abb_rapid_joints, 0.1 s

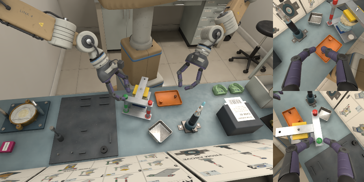R joints 44 65 -99 124 -4 -37 155, 314 -231 130, 47 37 -80, 62 -78 0, 27, tips 0 -22 146, 0 21 146. L joints 37 30 -78 98 -25 -30 142, 360 31 103, 32 -59 -74, -88 -48 -1, 12, tips 0 15 146, 0 -14 147. Torso joints 708. Base. Camera 677 -377 630, -55 30 -78, 44 90 4
T_ROB_R: MoveAbsJ [43.8,65.0,-98.7,124.2,-4.0,-36.8,155.3], vmax, fine, tool0;
T_ROB_R: g_MoveTo 26.7;
T_ROB_R: Set_thumb [0.0,-21.8,145.9];
T_ROB_R: Set_index [0.0,21.4,146.4];
T_ROB_L: MoveAbsJ [37.2,30.1,-78.1,97.9,-25.3,-29.8,142.3], vmax, fine, tool0;
T_ROB_L: g_MoveTo 12.5;
T_ROB_L: Set_thumb [0.0,15.0,146.4];
T_ROB_L: Set_index [0.0,-14.1,146.6];
Set_torso [708.1];
Set_base [0.0,0.0,0.0];

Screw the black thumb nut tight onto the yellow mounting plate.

T_ROB_R: MoveAbsJ [46.6,66.8,-97.6,127.0,-9.0,-37.2,157.8], vmax, fine, tool0;
T_ROB_R: g_MoveTo 38.3;
T_ROB_R: Set_thumb [0.0,-28.8,145.9];
T_ROB_R: Set_index [0.0,28.5,146.4];
T_ROB_L: g_MoveTo 12.3;
T_ROB_L: Set_thumb [0.0,15.2,146.4];
T_ROB_L: Set_index [0.0,-14.8,146.7];
Set_base [0.0,-0.2,0.0];
